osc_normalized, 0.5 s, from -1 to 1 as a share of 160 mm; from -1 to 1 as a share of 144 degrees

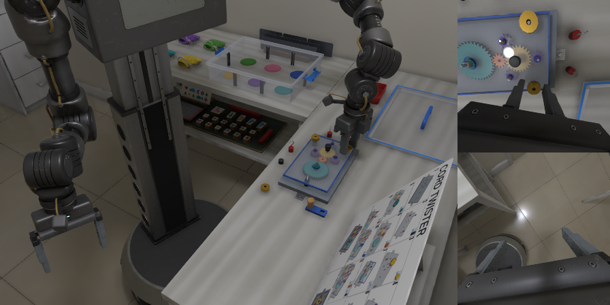R 333 -402 96, 23 -13 -97, -1 -99 13, 110. L 436 378 51, 0 0 -100, -5 100 0, 37. Base. Camera 953 -413 789, -63 44 -64, 60 80 -4

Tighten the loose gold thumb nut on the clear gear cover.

[0.000, 0.000, 0.000, 0.000, 0.000, 0.000, -1.00, -0.001, -0.001, 0.001, 0.000, 0.000, 0.181, 1.00, 0.000, 0.000, 0.000]
